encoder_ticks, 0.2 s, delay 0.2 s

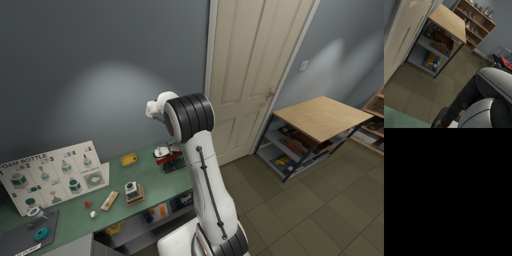R joints -1 26 97 -66 89 96, 598 -139 212, -2 -5 -100, -25 -97 6, 0, tips 23 51 176, 23 81 178, 9 64 89, -14 60 80, -31 59 72. Torso joints 559. Base. Camera 16 117 835, 67 -36 -65, -47 -88 0
2039,2339,3148,1293,3065,3137,0,23,51,176,23,81,178,9,64,89,-14,60,80,-31,59,72,559,0,0,2048

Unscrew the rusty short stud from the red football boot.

2062,2200,3350,1269,2703,3047,0,23,78,165,28,52,166,9,63,89,-14,61,80,-30,59,72,559,0,0,2048
